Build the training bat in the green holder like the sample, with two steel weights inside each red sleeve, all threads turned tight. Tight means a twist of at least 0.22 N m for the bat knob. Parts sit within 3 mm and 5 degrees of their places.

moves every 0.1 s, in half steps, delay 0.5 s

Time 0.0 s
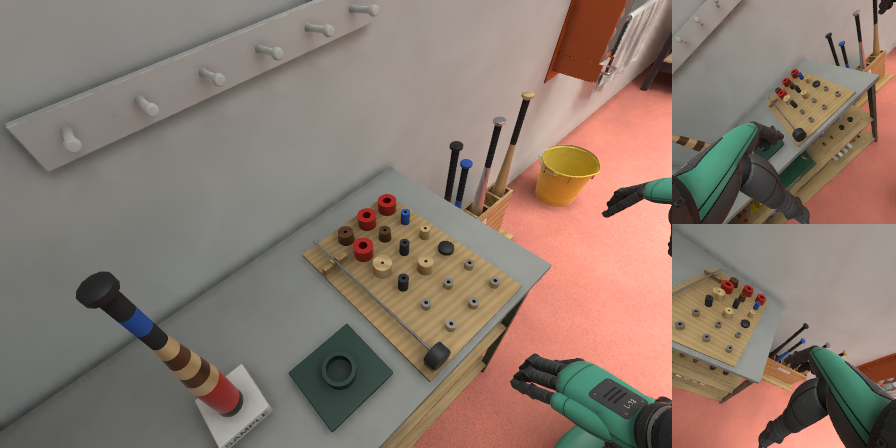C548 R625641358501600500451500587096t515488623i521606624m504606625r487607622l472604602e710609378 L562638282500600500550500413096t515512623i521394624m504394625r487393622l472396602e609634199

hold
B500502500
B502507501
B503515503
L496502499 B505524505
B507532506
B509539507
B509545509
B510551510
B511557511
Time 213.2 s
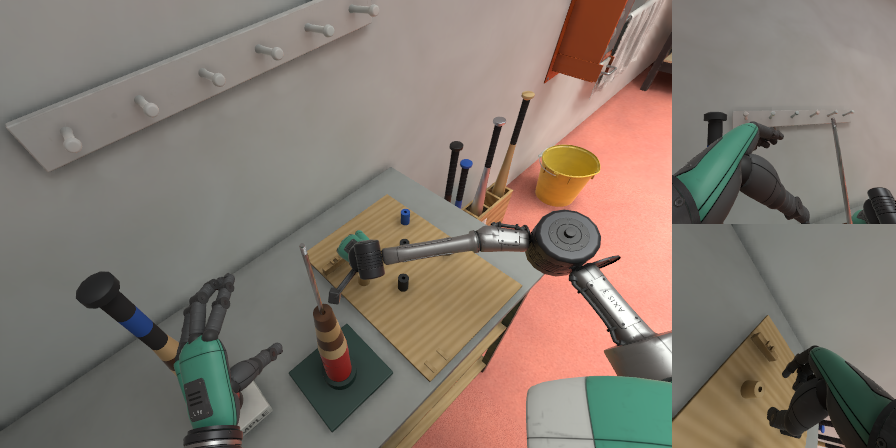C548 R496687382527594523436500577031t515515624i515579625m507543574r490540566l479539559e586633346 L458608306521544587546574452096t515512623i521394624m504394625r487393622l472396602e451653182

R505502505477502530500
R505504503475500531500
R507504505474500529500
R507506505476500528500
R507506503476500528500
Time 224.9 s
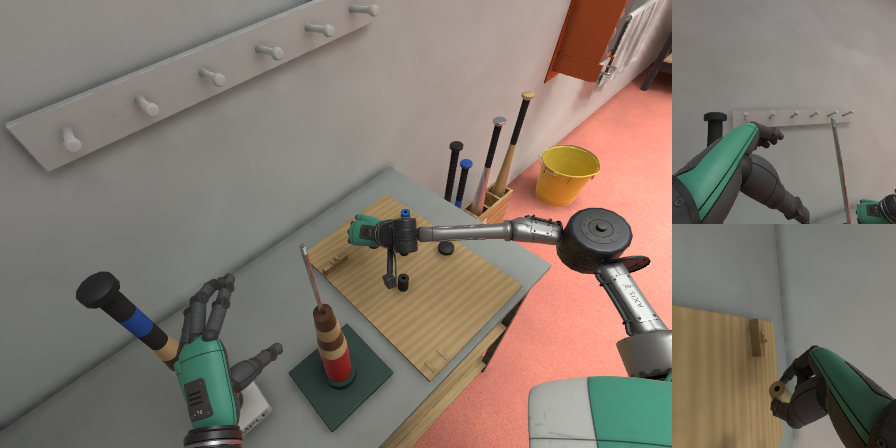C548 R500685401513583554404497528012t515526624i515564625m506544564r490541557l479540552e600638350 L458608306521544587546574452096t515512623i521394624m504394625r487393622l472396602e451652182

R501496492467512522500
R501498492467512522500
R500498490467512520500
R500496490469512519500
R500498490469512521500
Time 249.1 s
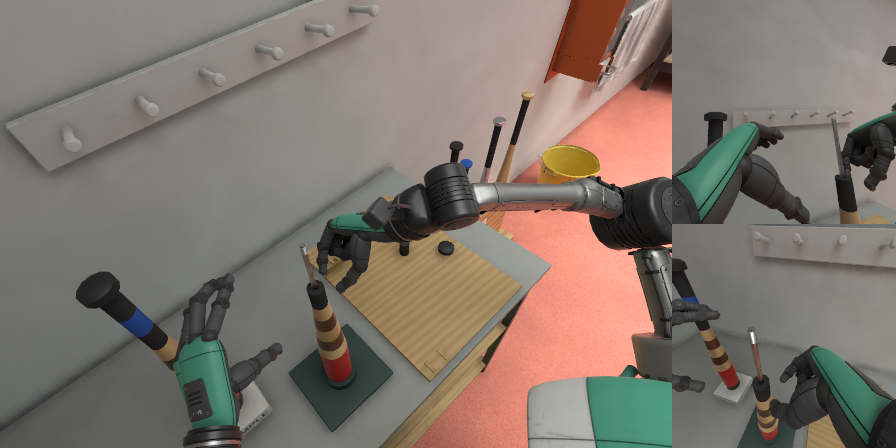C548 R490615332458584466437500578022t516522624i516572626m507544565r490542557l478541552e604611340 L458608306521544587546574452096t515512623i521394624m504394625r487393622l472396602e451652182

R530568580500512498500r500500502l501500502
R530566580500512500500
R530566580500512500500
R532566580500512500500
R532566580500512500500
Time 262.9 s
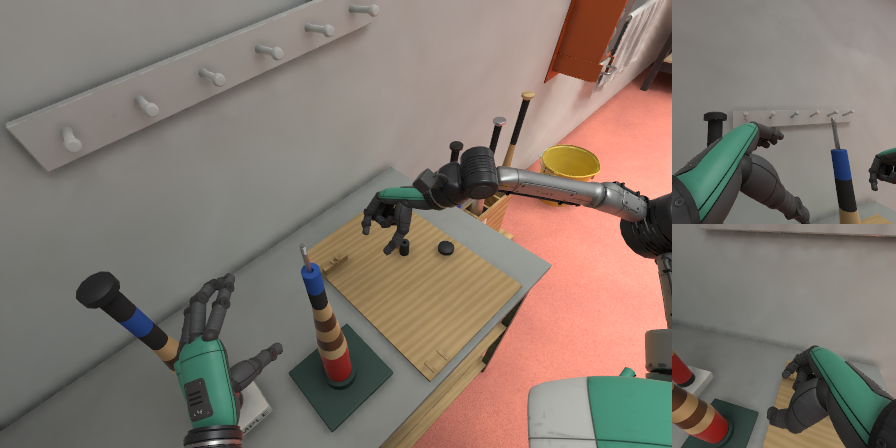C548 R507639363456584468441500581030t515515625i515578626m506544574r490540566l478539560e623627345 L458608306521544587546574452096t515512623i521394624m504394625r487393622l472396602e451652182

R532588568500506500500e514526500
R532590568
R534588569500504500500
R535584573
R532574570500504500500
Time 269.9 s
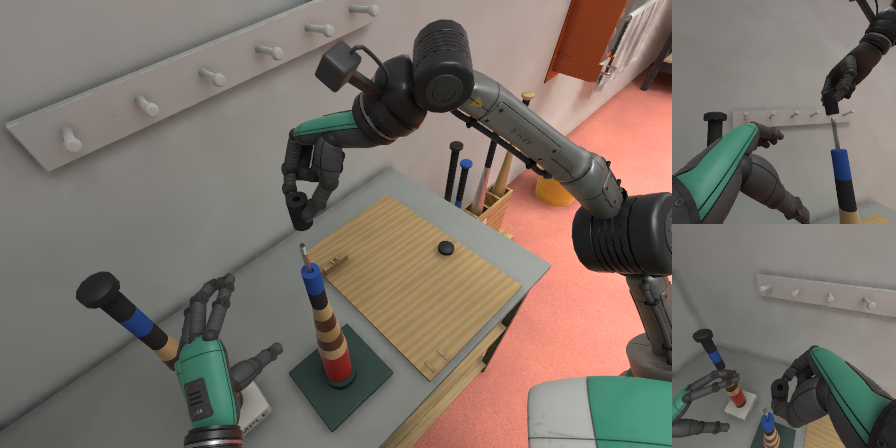C548 R480577330458584465436500577011t515528624i515563625m506545563r490543556l478542551e580594320 L458608306521544587546574452096t515512623i521394624m504394625r487393622l472396602e451652182

R499500470
R500498464
R501500469
R501504482
R501508492
R500512498
R500514500
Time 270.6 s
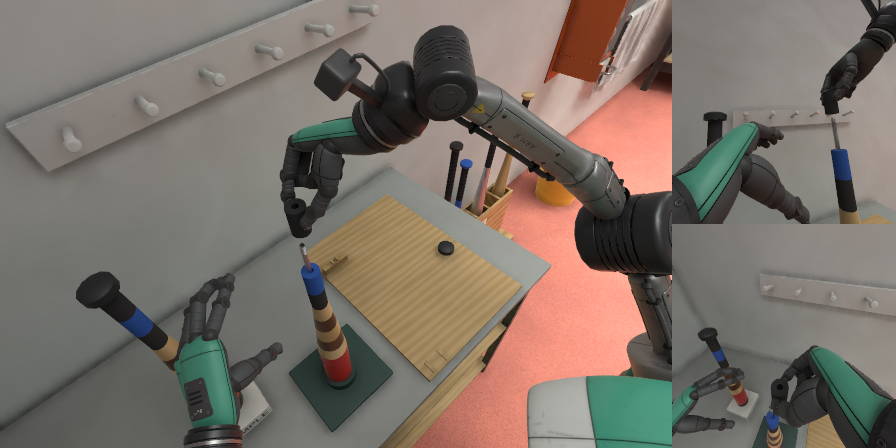C548 R480578325458584465436500577011t515528624i516563625m506545563r490543556l478542551e581594319 L458608306521544587546574452096t515512623i521394624m504394625r487393622l472396602e451652182

R502514500
R502514500
hold
hold
hold
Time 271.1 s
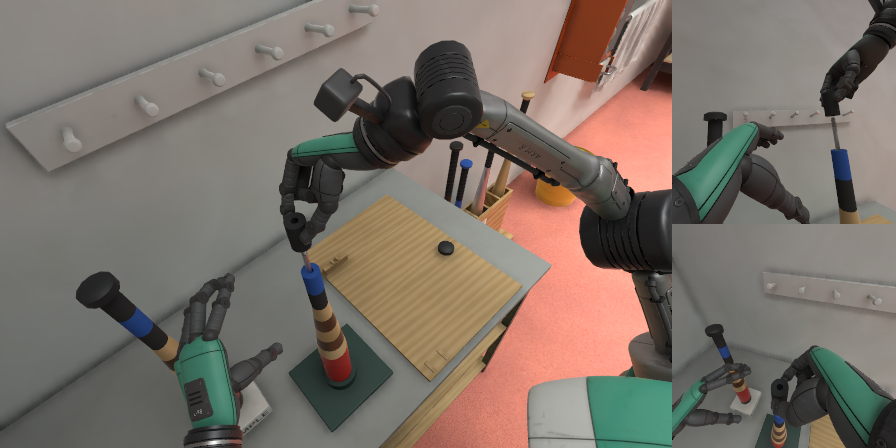C548 R480580322458584465436500577011t515528624i516563625m506545563r490543556l478542551e582594321 L458608306521544587546574452096t515512623i521394624m504394625r487393622l472396602e451652182

hold
hold
R500518500
R500536500
R500554502
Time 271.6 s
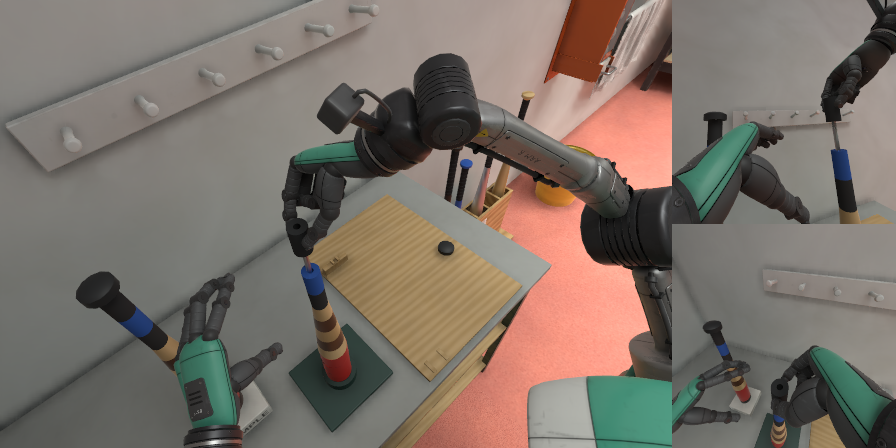C548 R480582322458584465436500577011t515528624i516563625m506545563r490543556l478542551e584595322 L458608306521544587546574452096t515512623i521394624m504394625r487393622l472396602e451652182

R502558502e529514528
R502548500
R502528498
R500512498
R500504500
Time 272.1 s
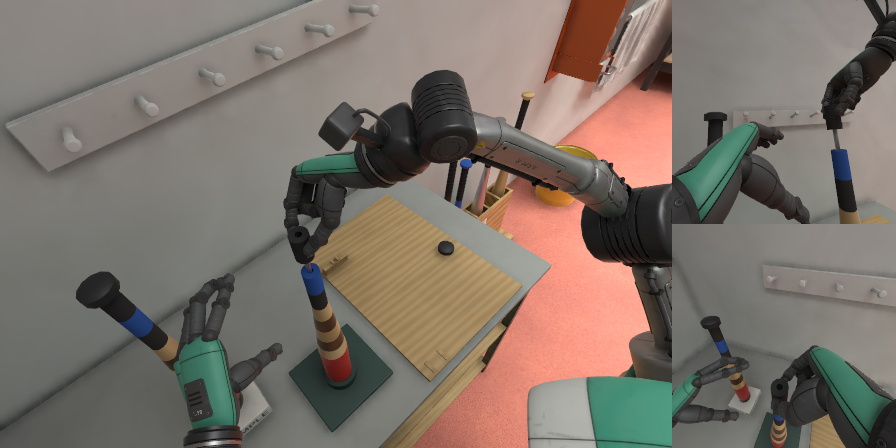C548 R480588323458584465436500577011t515528624i516563625m506545563r490543556l478542551e586597326 L458608306521544587546574452096t515512623i521394624m504394625r487393622l472396602e451652182

hold
hold
R500502500t501509498i501491498
R500500500t499500500i500500501
Rt500499500i500501500
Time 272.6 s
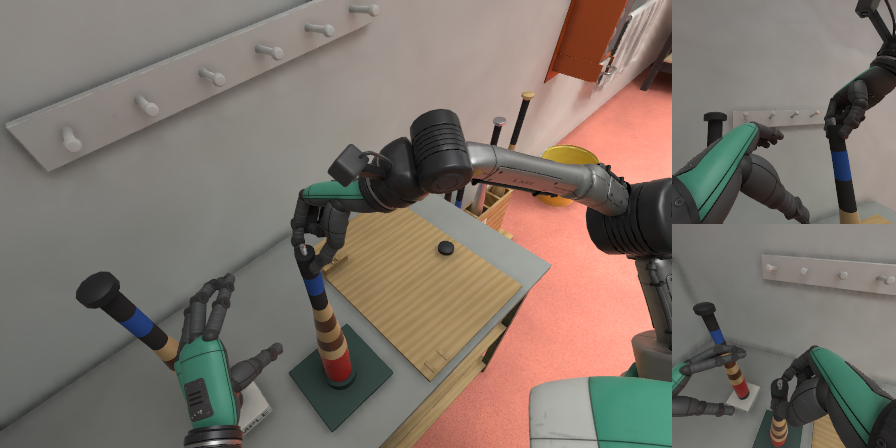C548 R480595323458584465436500577011t516528624i516563625m506545563r490543556l478542551e590599329 L458608306521544587546574452096t515512623i521394624m504394625r487393622l472396602e451652182

R502498502t500498500i500501499
R516492513t500498500i500501499
R535484529t500498500i500502500
R559484551t500492500i500509500m500498503r500498504l501498502
R576494564500502500500t500488500i500514500m500498507r500499503l500499503
R577522570500504500500t499484500i499517500m500498508r500498507l501498505
R568550566502506500500i499512500m500500506r500500504l500499504e576536532
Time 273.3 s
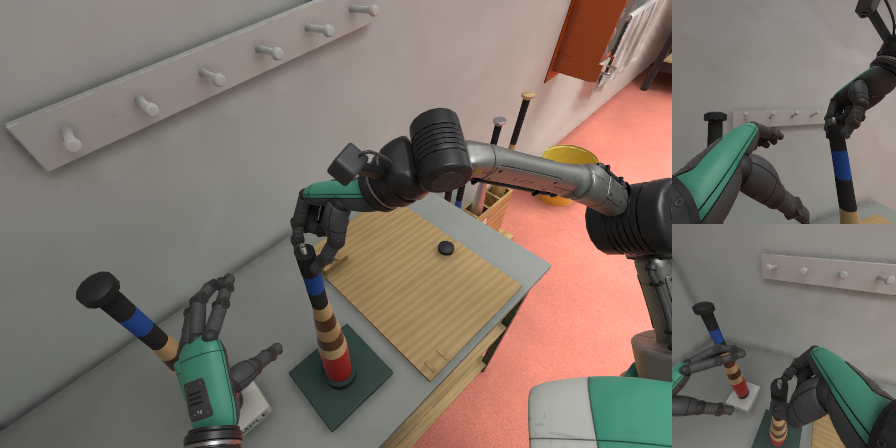C548 R481595324458584465436501577015t516526624i516565625m506545563r490543556l478542551e590599329 L458608306521544587546574452096t515512623i521394624m504394625r487393622l472396602e451652182

R557574561502506500500m500501504r500500504l500500502e576544530
R552582556500506500500t500498500m500501503r500500502l500500502e571548527
R550586555500508500500r500500502
R550584555500508500500
R552584554500508498500r500499501l501500501
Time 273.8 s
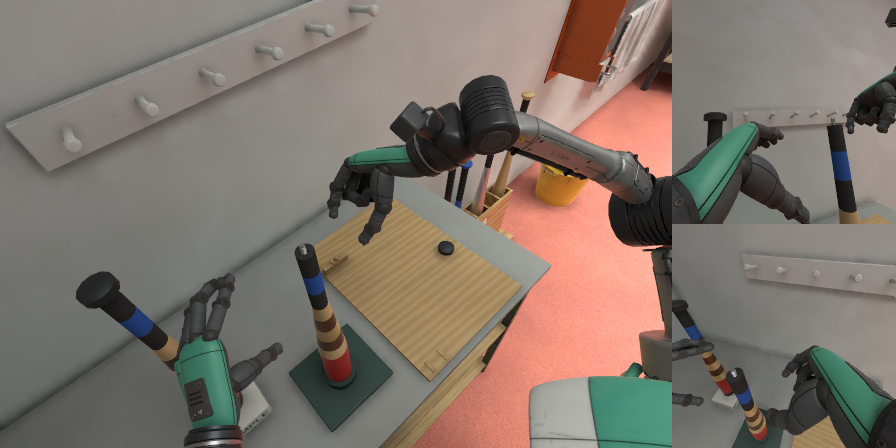C548 R498598339457584466438500579039t515509625i515584626m506543571r490541562l478540556e606605337 L459608306521544587546574452096t515512623i521394624m504394625r487393622l472396602e451652182

R552584556500506498500r500499501l501500501
R550586557500506500500
R550586555500508500500r500500501l500500501e556546497
R550584555500508500500
R550582555500508500500
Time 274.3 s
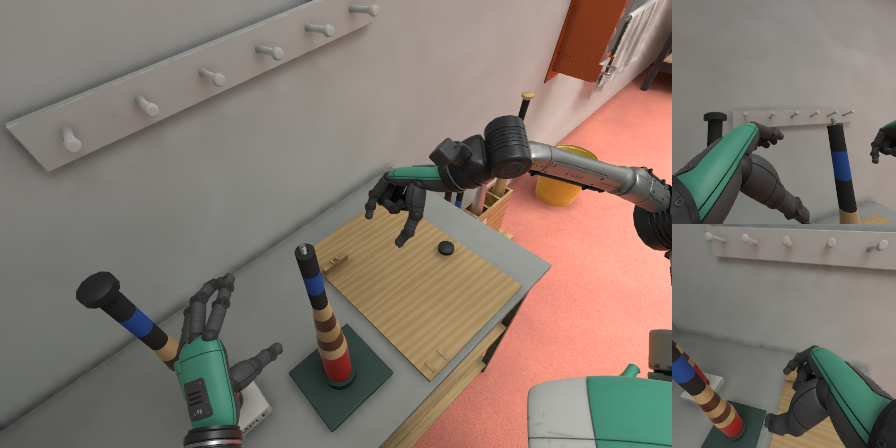C548 R511619354455584469444500583043t515507625i515586626m506544574r490541565l478540558e623618342 L458608306521544587546574452096t515512623i521394624m504394625r487393622l472396602e451652182

R550586555500508498500
R550584555500508500500
R550586557500508500500
R550584555500508500500
R548584555500508500500
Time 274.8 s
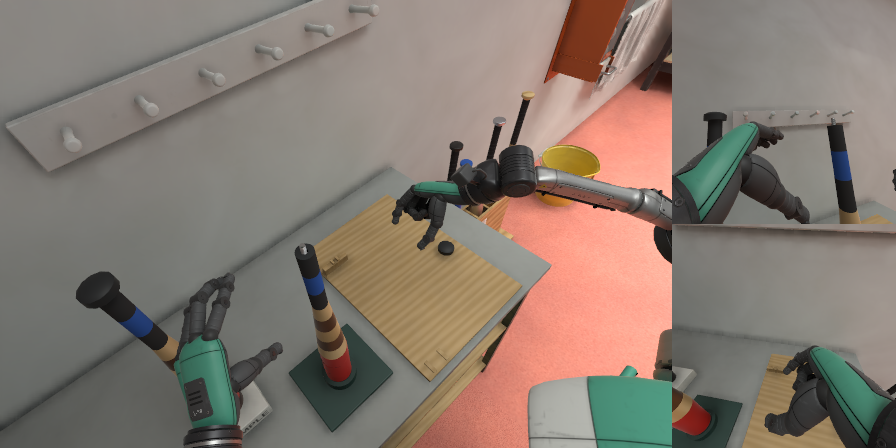C548 R523642368453584472449500586043t515507625i515586626m506544574r490541566l478539559e638631341 L458608306521544587546574452096t515512623i521394624m504394625r487393622l472396602e451652182

R548584557500508500500
R550582559500506500500
R553580560500506500500
R555576560
R555570560500504500500
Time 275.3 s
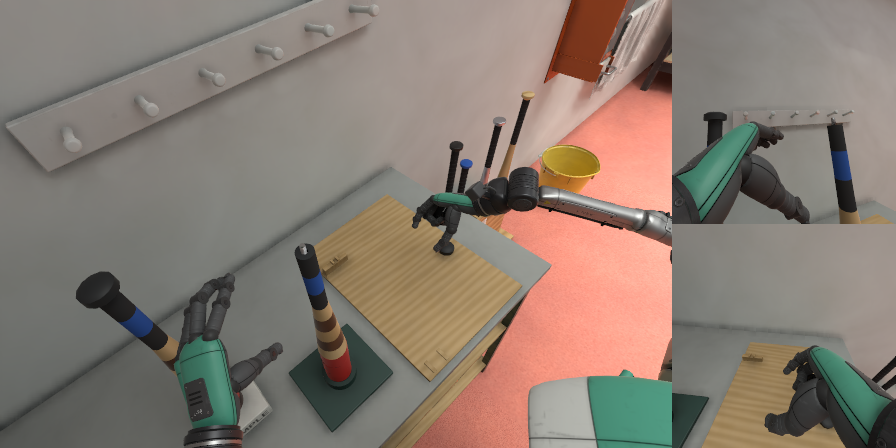C548 R536664383451584476455500590043t515507625i515586626m506544574r490541566l478539560e647641337 L458608306521544587546574452096t515512623i521394624m504394625r487393622l472396602e451652182

R545556551
R533540539
R518522523
R510510511
hold
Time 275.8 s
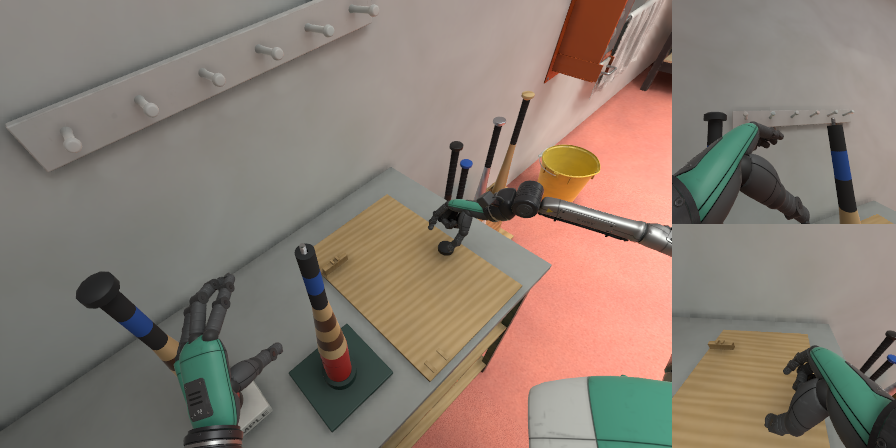C548 R550684398450584478459500591043t515507625i515586626m506544574r490541566l478539560e652647334 L458608306520544587546574452096t515512623i521394624m504394625r487393622l472396602e451652182

hold
R500498500
hold
hold
hold
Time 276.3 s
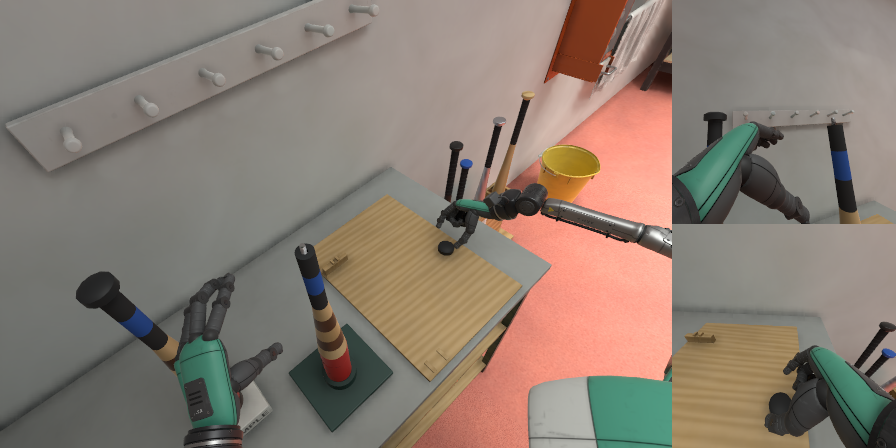C548 R555690404450584478460500592043t515507625i515586626m506544574r490541566l478539560e652648334 L458608306520544587546574452096t515512623i521394624m504394625r487393622l472396602e451652182

hold
R502524498t500504500i500496500
R502546498
R504558497t500504500i500496500
R502548498t500503500i500496500
R502540498t500503500i500495500
R500528498t500503500i500495500
R500516500t500504500i500495500
Rt500504500i500494500
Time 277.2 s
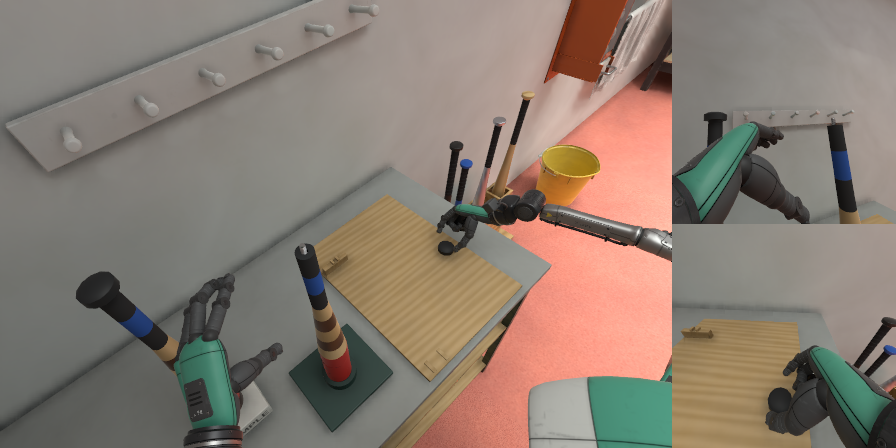C548 R555697404450584478460500592037t515511625i515582626m506544574r490541566l478539560e652648335 L458608306520544587546574452096t515512623i521394624m504394625r487393622l472396602e451652182

Rt500504500i500494500
Rt500504500i500494500
Rt500500499i500498500
Rt501507499i501492498m500500499r500500499l501500499
Rt501514498i502486497m500500497r500500497l501500497
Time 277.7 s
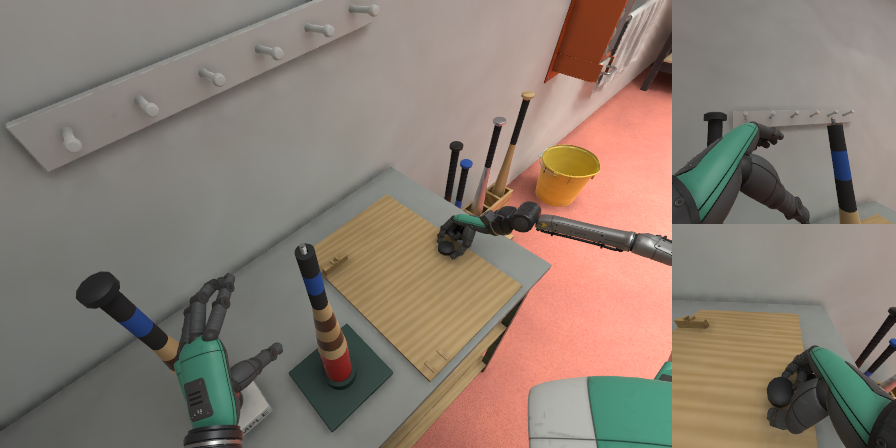C548 R555704404450584478460500592028t515516625i515574626m506544574r490541566l478539560e651649335 L458608306520544587546574452096t515512623i521394624m504394625r487393622l472396602e451652182

Rt501519497i502483495
Rm500500497r500500497l501500497
Rt501519496i502482495m500500497r500500497
R500494500m500500497l500500498
R500474500m500500497r500500497l500500498
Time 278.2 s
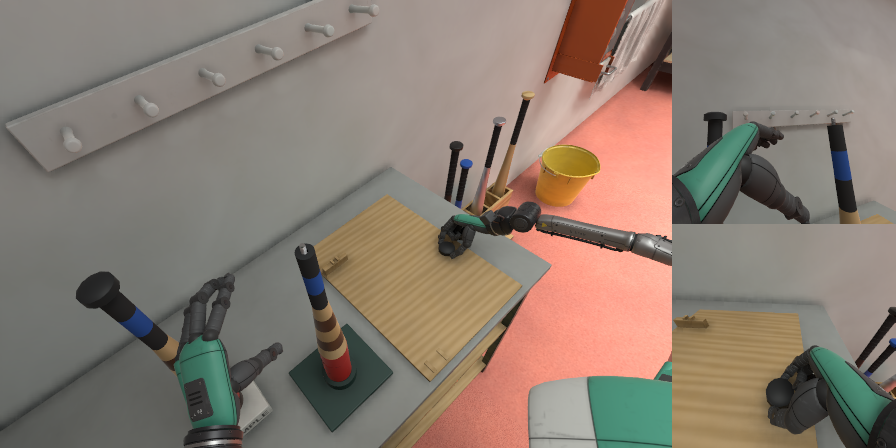C548 R555704403450584478460500592025t515517624i515570625m506544573r490541565l479539558e651649335 L458608306521544587546574452096t515512623i521394624m504394625r487393622l472396602e451652182

R500450498
R493420493m500500497r500501497l500501498
R486400486500498500500
R474392476500496500500m500500497r500501498l500501498
R462398468500494500500
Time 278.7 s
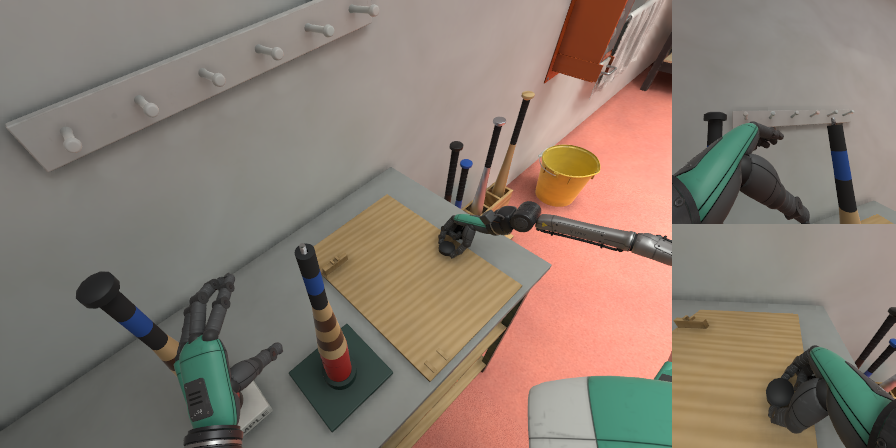C548 R555702403450584478460500592024t515518624i515570625m506544568r490540560l479540554e651649335 L458608306521544587546574452096t515512623i521394624m504394625r487393622l472396602e451652182

R450404458500494500500
R445410452500494500500m500501499r500501499l500501499
R441414449500492498500
R441414451500492498500e465470522
R441414449500492500500e463466522
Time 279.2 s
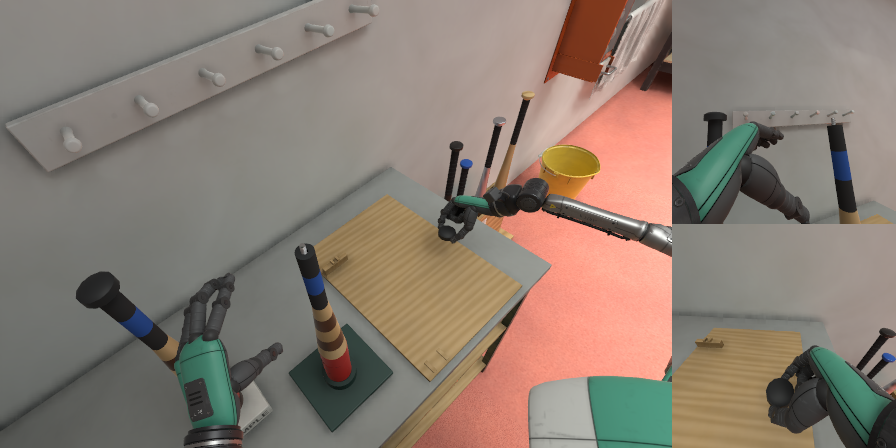C548 R550679399450584477458500591024t515518624i515570625m506544564r490541557l478541552e651646335 L458608306520544587546574452096t515512623i521394624m504394625r487393622l472396602e451652182

R443414449500494502500e460464517
R443416449500494500500e454462518
R441414451500492500500e450456516
R441414451500492500500
R441414451500492500500
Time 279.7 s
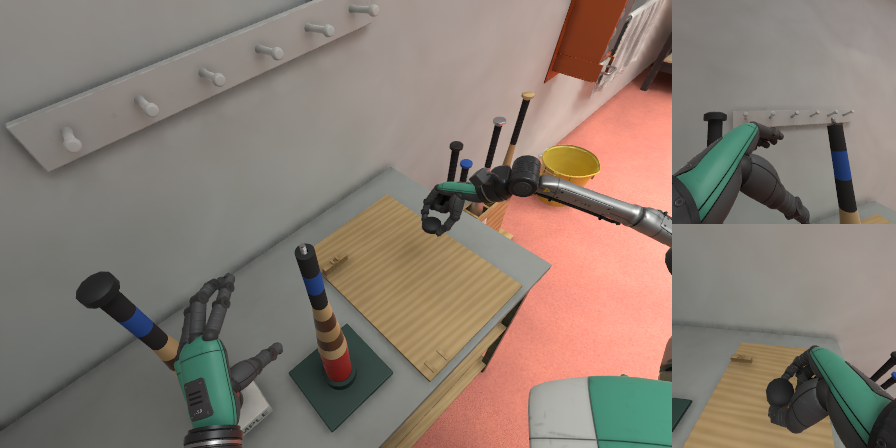C548 R535656386452584474453500588024t515518624i515570625m506545563r490542556l478542551e644640340 L458607306520544588546575452096t515512623i521394624m504394625r487393622l472396602e451652182

R441414451500494500500
R441414451500494500500
R441414451500494502500
R441414449500492502500
R441414449500492500500
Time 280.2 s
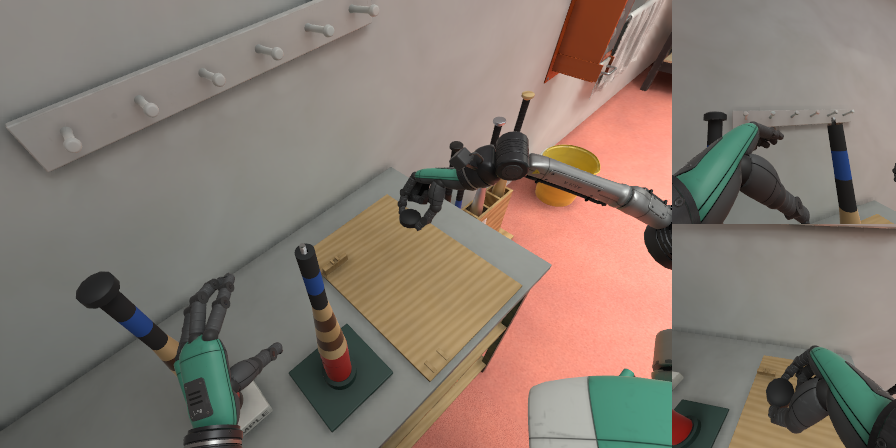C548 R520634374454584471447500585024t515518624i515570625m506545563r490542556l478542551e631629344 L458608306520544587546574452096t515512623i521394624m504394625r487393622l472396602e451652182

R441414449500494500500e428444480
R441414451500494500500e426440470
R441414449500494502500e421446466
R442416447500494502500e418452461
R441420441500494502500e419454453
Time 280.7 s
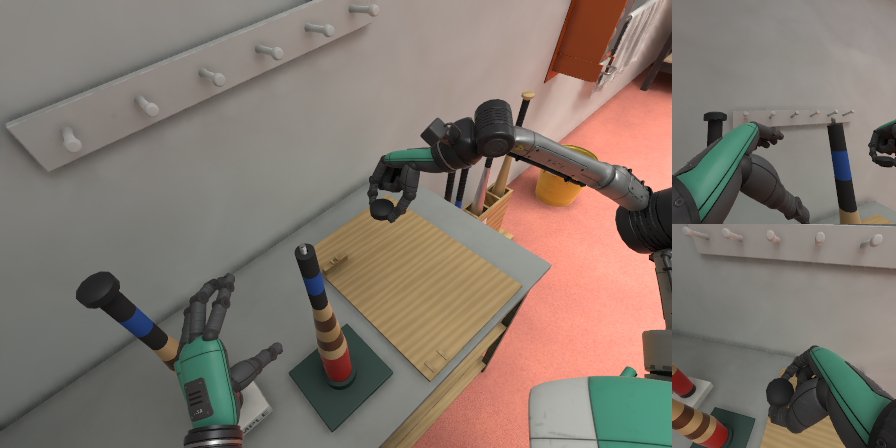C548 R505612361456584468442500581024t515518624i515570625m506545563r490542556l478542551e613617344 L458608306520544587546574452096t515512623i521394624m504394625r487393622l472396602e451652182

R443432428e426454447
R446444422500498500500
R460462430500498500500
R473478446
R487490470
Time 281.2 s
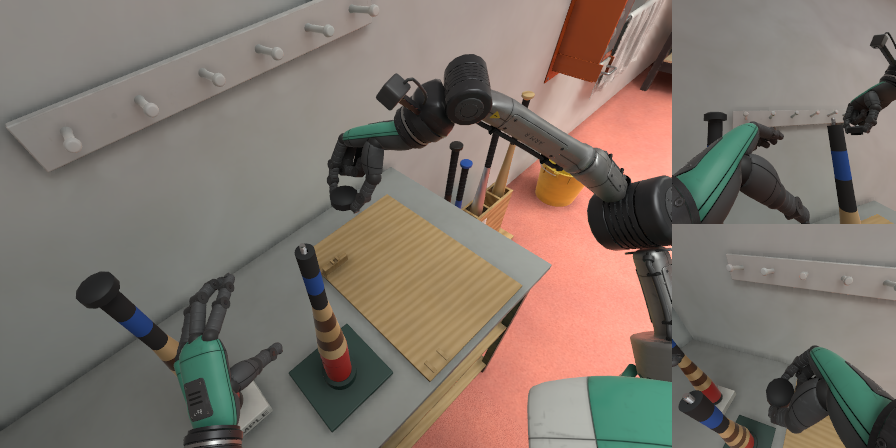C548 R490591347458584466437500578024t515518624i515570625m506545563r490542556l478542551e593604334 L458608306520544587546574452096t515512623i521394624m504394625r487393622l472396602e451653182

R496494488
hold
hold
hold
hold
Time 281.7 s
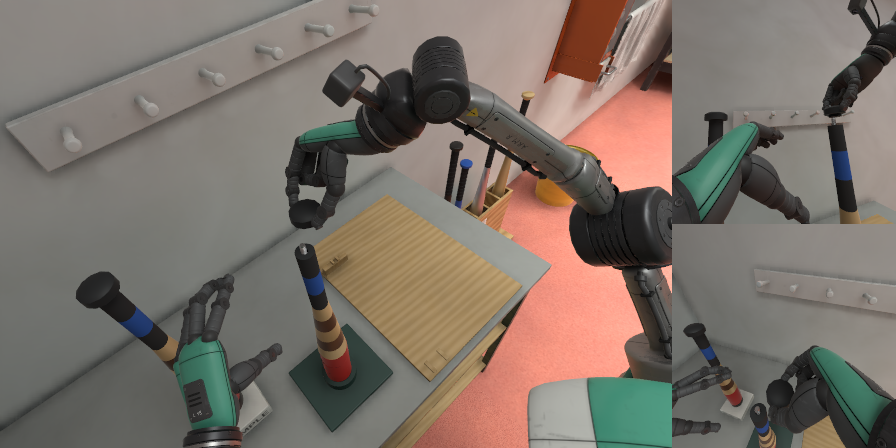C548 R480582331458584465436500577024t515518624i515570625m506545563r490542556l478542551e582597324 L458608306521544587546574452096t515512623i521394624m504394625r487393622l472396602e451652182

hold
R499498482
R498496466
R497496458
R498498464
R498504478
R501508492
R502512500
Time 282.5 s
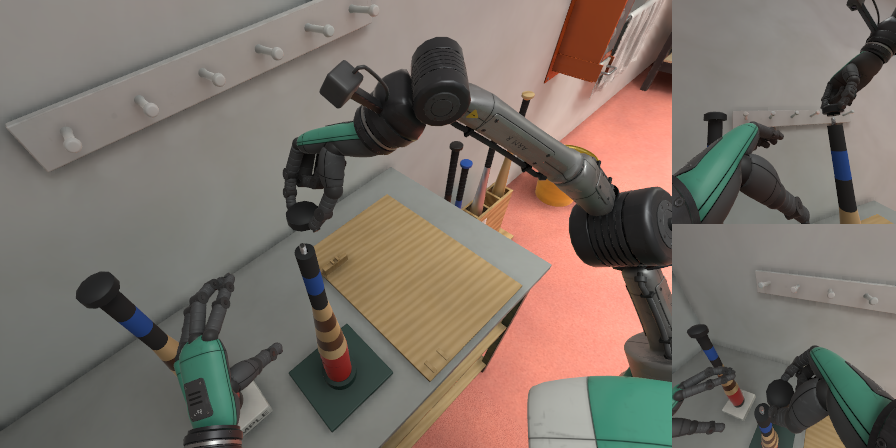C548 R480582329458584465436500577024t515518624i515570625m506545563r490542556l478542551e582597323 L458608306520544587546574452096t515512623i521394624m504394625r487393622l472396602e451652182

R502512500
R500514500
R500514500
hold
hold
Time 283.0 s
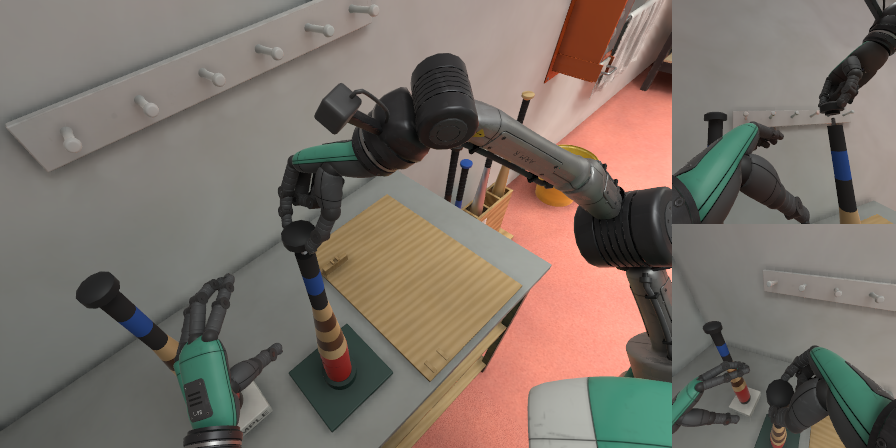C548 R479582323458584465436500577024t515518624i515570625m506545563r490542556l478542551e583596324 L458608306521544587546574452096t515512623i521394624m504394625r487393622l472396602e451652182

hold
R502502498 L502512500499502492500t500498501i500502501m500503500r500503500l500502501
R502504498500504500500 L504526501497502484500t500496501i500505501m500505500r500505500l500503502
R502504500500512500500 L508542501498504474500m500505500r500505500
R502502498500520500500 L510550500496504466500t500493501i500506500m500505500r500505500
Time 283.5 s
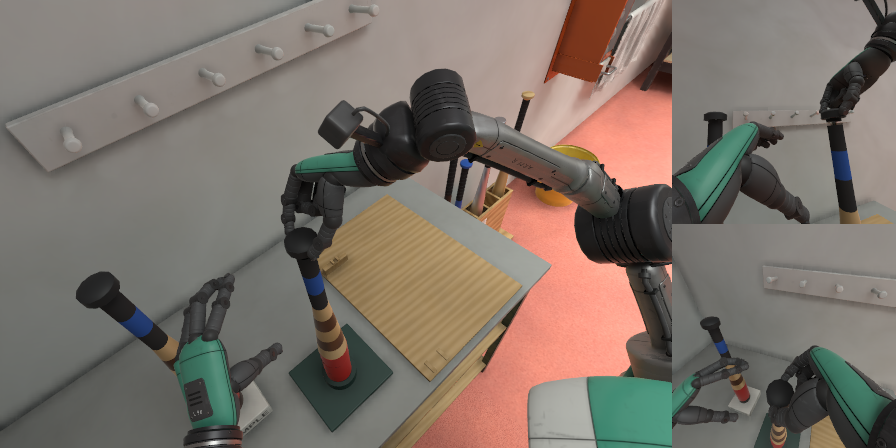C548 R479586323458584465436500577024t515518624i515570625m506545563r490542556l478542551e584597325 L458608306521544587546574452096t515512623i521394624m504394625r487393622l472396602e451652182

R502502498500528500500 L510558500494504463500m500505500r500505500l500503502
R501502496500534500500 L511560502494506463500t500494501i500502501m500501500l500504502
R501502496500540498500 L511560502496506462500t500485501i500507501m500504500
R501502496500544498500 L508560501496506462500t500499500i500503500m500501500
R501502496502546500500e481484469 L510560500494504463500t500493501i500506500m500504500
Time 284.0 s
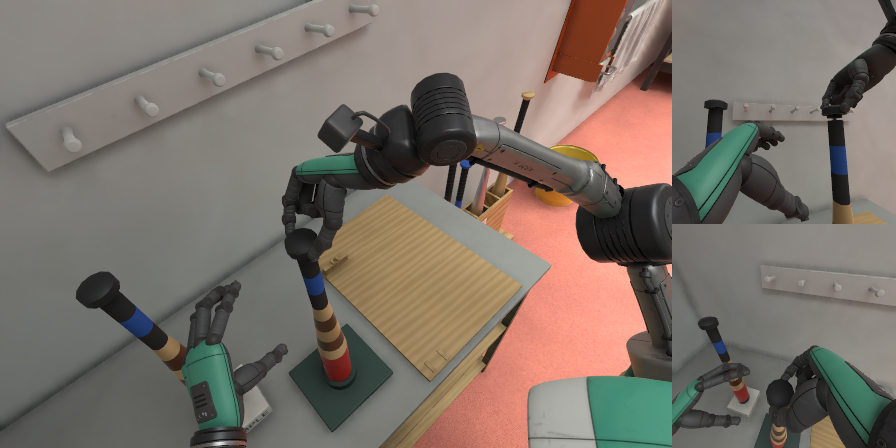C548 R479586323456584467440500580024t514518624i515570625m506545563r490542556l478542551e585597325 L460614306528542586555567450094t515508624i521400625m504399625r488399622l472398604e453653178

R501502494502548500500 L511560502494504463500t500508499i500496499m500499500
R499502496500548498500 L511562502496506462500t500506499m500499500
R499502496500548498500 L511560502496506462500m500499500
R499502494500548500500 L510560500494506463500
R499502494500546500500 L513560504494506464500
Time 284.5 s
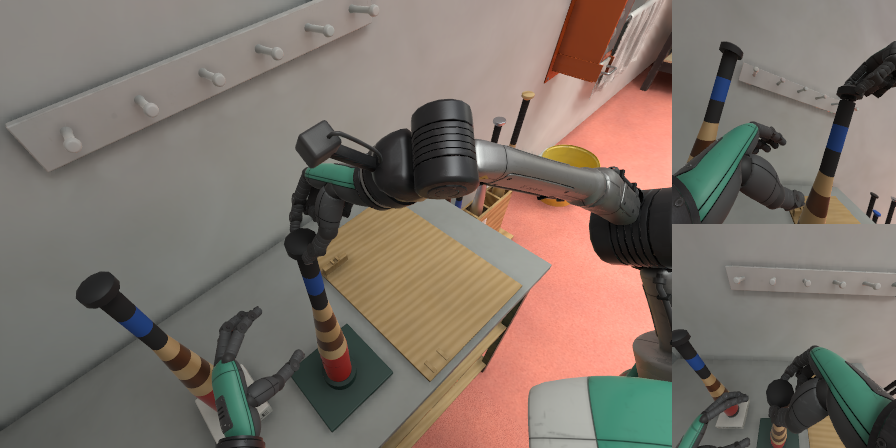C548 R480586323448584483469500595024t514518624i515570625m506545563r490542556l478542551e584592318 L463629306545533583571543445076t515497626i521407626m504404625r488403622l472402606e456652172

R497502496500542500500 L524560520496504466500
R495502497500538498500e451508462 L539556540497504470500e485570545
R495502497500534498500 L553538562497502480500e482598576
R498502498500528500500 L561520575e486606600
R500502500500518500500 L554510566
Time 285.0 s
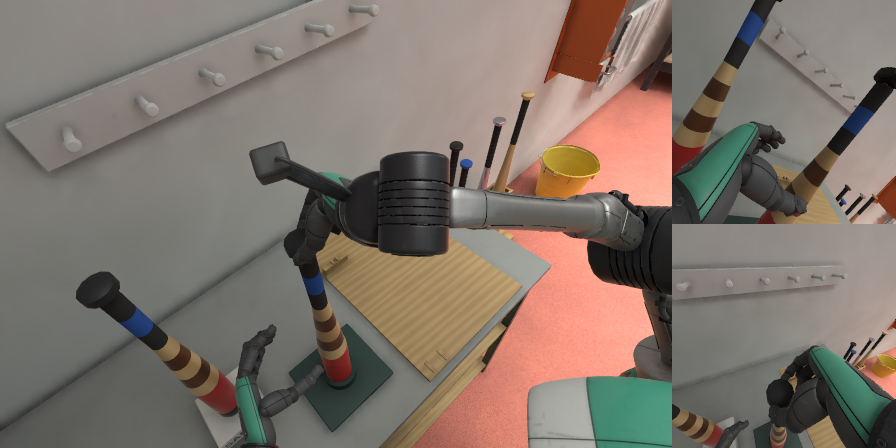C548 R480586322445584506510500599024t514518624i515570625m506545563r490542556l478542551e576589307 L466644307557519580578515440084t515502625i521404625m504404625r488403622l472402606e457652170

R500502500 L538504546
L520502525
hold
L500500502
L500500500
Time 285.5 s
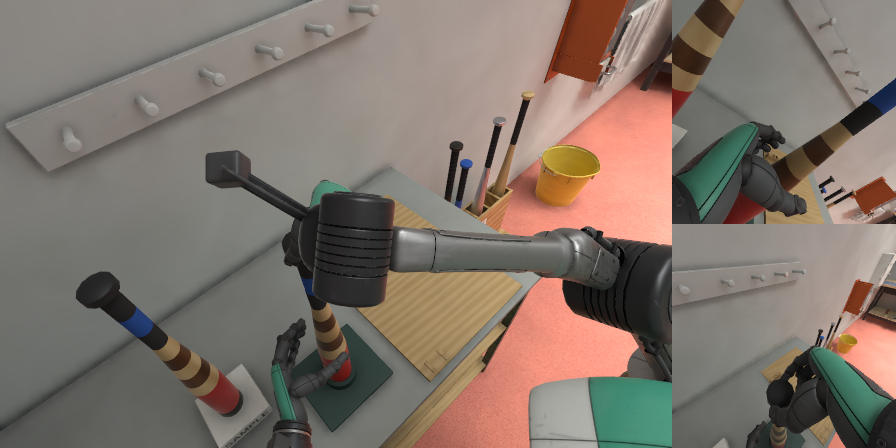C548 R480586322449584521539500592024t514518624i515570625m506545563r490542556l478542551e566590298 L478654320562510578578500438084t515503625i521404625m504404625r488403622l472402606e454674189

hold
Rt503519496i502483496r499501499
hold
hold
hold
